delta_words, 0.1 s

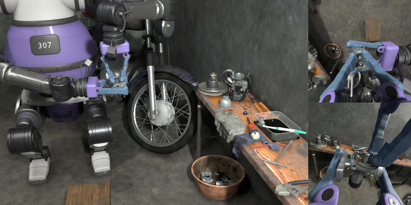R -114 405 1026, 100 0 9, 9 -1 -100, 84. L -132 369 999, 0 100 1, -96 0 -28, 12. Camera 615, -1 42 91, 100 3 0

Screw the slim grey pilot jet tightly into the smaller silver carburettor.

R right 0 tipaway 0 close 10 L right 1 up 2 tipaway 0
